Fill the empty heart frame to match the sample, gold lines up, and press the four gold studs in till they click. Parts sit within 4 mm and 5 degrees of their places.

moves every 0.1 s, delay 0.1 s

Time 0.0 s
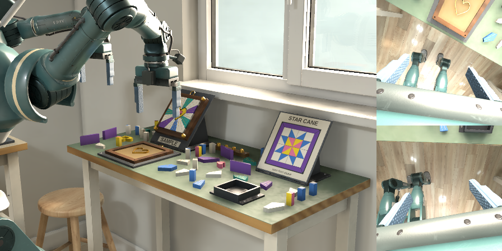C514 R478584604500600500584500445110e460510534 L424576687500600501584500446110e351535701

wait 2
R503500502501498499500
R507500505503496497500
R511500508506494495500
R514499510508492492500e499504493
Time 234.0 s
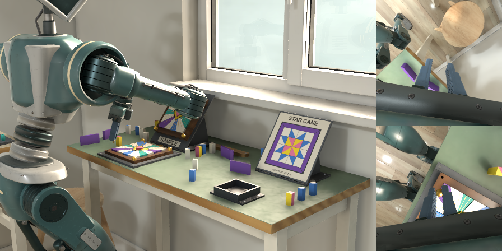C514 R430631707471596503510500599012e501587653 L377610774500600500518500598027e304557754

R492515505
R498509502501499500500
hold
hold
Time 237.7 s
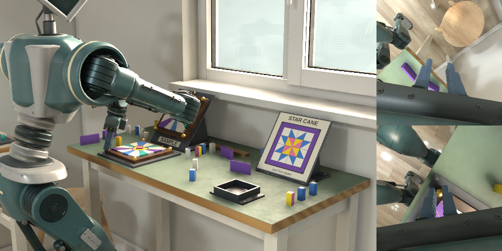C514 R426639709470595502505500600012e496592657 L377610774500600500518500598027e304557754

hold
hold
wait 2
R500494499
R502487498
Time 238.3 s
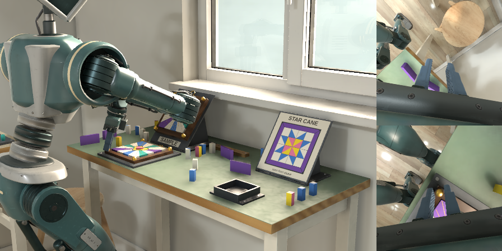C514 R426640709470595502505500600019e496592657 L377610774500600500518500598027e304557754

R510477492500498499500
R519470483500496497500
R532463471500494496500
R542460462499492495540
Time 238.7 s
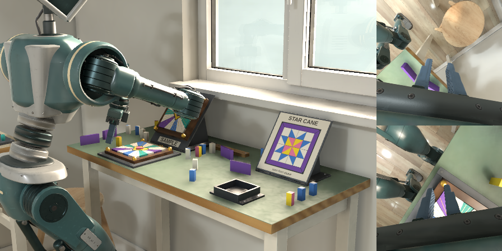C514 R429632707471596501503500600019e500587655 L377610774500600500518500598027e304557754

R547460457499490494540
R549461454500489494540
R550467454500489494540
R550474454500489494540
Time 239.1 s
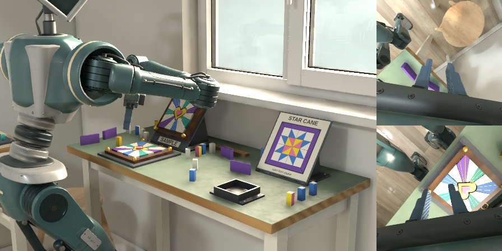C514 R449613688480598499489499599039e512575637 L377610774500600500518500598027e304557754

R550484455500489494540
R550493455500489494533
R550498455501490494500
R549500454501490494500
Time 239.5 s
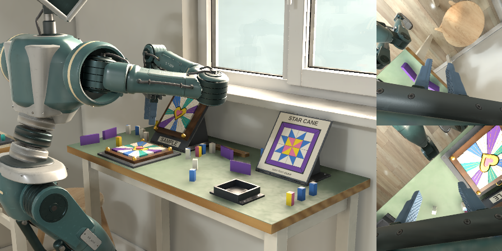C514 R470605668490599498473499596075e515567608 L377610774500600500518500598027e304557754

R546500457501490495500
R542500462501491495500
R531500473501493496500
R519501483500496498500
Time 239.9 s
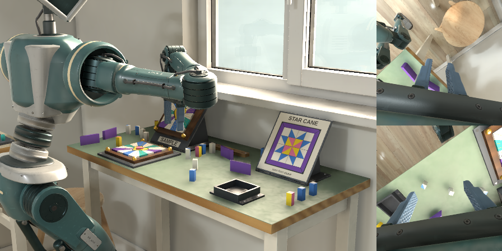C514 R490605649498600499460500591090e505562577 L377610774500600500518500598027e304557754

R510501492500498499500
hold
hold
hold
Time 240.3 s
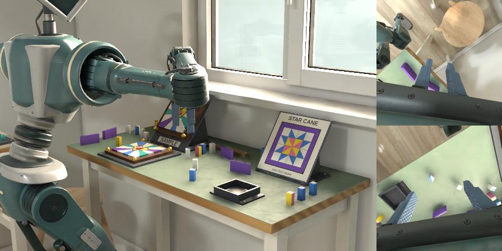C514 R495605645500600500456500590090e501561571 L377610774500600500518500598027e304557754

hold
hold
hold
hold
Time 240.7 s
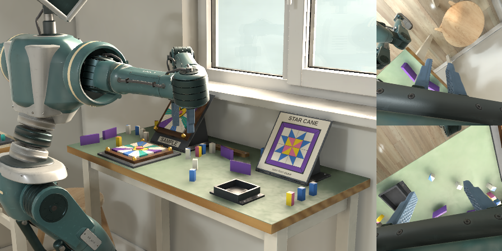C514 R495605645500600500456500590090e501561571 L377610774500600500518500598027e304557754

hold
hold
hold
hold
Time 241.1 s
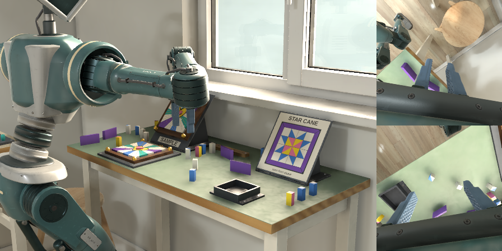C514 R495605645500600500456500590090e501561571 L377610774500600500518500598027e304557754

done
